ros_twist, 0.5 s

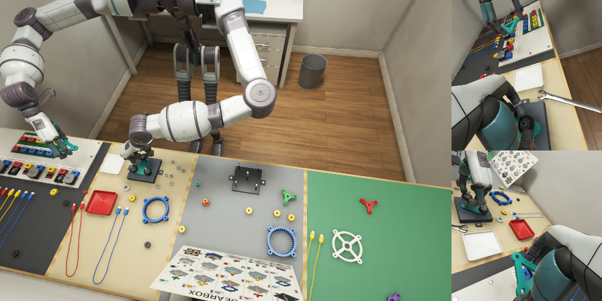R 651 -395 138, 0 0 -100, 79 61 0, 68, tips 21 13 153, 30 100 155, 6 101 155. L 623 -64 67, -10 16 -98, -36 91 18, 15, tips 25 -33 134, 26 -81 136, 9 -56 78. Base. Camera 1069 439 984, -51 -13 -85, -18 98 -4

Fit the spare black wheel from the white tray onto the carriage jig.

right_twist: {linear: {x: 0.000, y: 0.000, z: 0.000}, angular: {x: 0.00, y: 0.00, z: 0.00}}
right_gripper: {position: 0.053}
right_thumb: {thumb_x: 0.000, thumb_y: 0.000, thumb_z: 0.000}
right_index: {index_x: 0.000, index_y: 0.000, index_z: 0.000}
right_middle: {middle_x: 0.000, middle_y: 0.000, middle_z: 0.000}
left_twist: {linear: {x: -0.001, y: -0.001, z: -0.024}, angular: {x: 0.00, y: 0.00, z: 0.00}}
left_gripper: {position: 0.000}
left_thumb: {thumb_x: 0.000, thumb_y: 0.000, thumb_z: 0.000}
left_index: {index_x: 0.000, index_y: 0.000, index_z: 0.000}
left_middle: {middle_x: 0.000, middle_y: 0.000, middle_z: 0.000}
cmd_vel: {linear: {x: 0.000, y: 0.000}, angular: {z: 0.000}}
